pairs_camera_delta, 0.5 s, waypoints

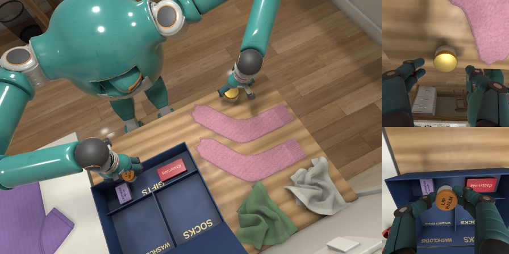R -198 148 737, 9 38 92, 90 -43 9, 30, tips 0 -24 145, 12 21 146, -12 25 146. L 162 -144 884, -1 16 99, -90 42 -8, 80, tips 0 49 146, 12 -48 147, -12 -48 147. Base. Camera 852, -9 -38 -92

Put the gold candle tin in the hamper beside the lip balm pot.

R: position x=+3 y=+7 z=+19 rotation rx=-0.1 ry=+0.1 rz=+0.0 grip=-15 thumb thumb_x=+0 thumb_y=+6 thumb_z=-1 index index_x=+0 index_y=-2 index_z=+0 middle middle_x=+0 middle_y=-9 middle_z=-3 | L: position x=+0 y=+2 z=+8 rotation rx=+0.0 ry=+0.1 rz=-0.1 grip=+1 thumb thumb_x=+0 thumb_y=+1 thumb_z=+0 index index_x=+0 index_y=+0 index_z=+0 middle middle_x=+0 middle_y=+0 middle_z=+0 | base forward=+0 left=+0 turn_left=+0.0
